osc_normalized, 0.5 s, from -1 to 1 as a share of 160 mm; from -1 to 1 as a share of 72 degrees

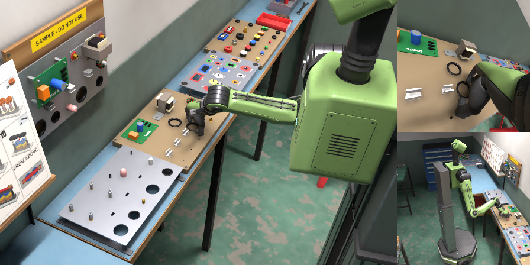R 413 -385 -4, 1 0 -100, 59 -81 0, 27, tips 16 19 107, 16 79 108, 7 43 72, -10 40 64. Base. Camera 240 863 1011, 10 -77 -63, -98 -19 8

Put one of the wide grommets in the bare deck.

[0.004, 0.002, 0.070, 0.003, 0.004, -0.027, 0.47, 0.000, 0.000, 0.000, 0.000, 0.000, 0.000, 0.000, 0.007, -0.017, 0.000, 0.003, -0.013, 0.000, 0.000, 0.000]
